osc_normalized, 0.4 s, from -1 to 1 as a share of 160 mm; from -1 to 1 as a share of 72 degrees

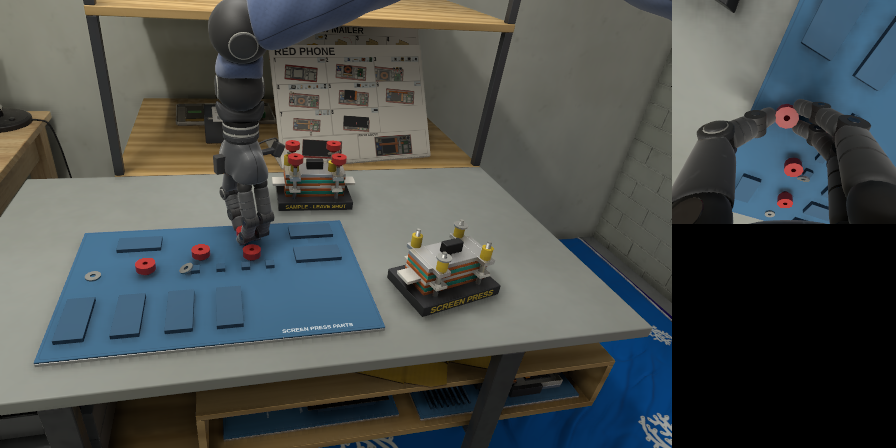R 869 -55 32, 1 0 -100, -100 0 -1, 20, tips 0 -21 176, 15 21 178, -15 22 178. Base. Camera 170 296 522, 66 -54 -52, -60 -80 7

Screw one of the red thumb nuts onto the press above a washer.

[0.001, -0.005, 0.199, 0.000, 0.000, 0.000, 0.93, 0.000, 0.000, 0.000, 0.000, -0.006, 0.000, 0.000, 0.000, 0.000, 0.000, 0.000, 0.000]
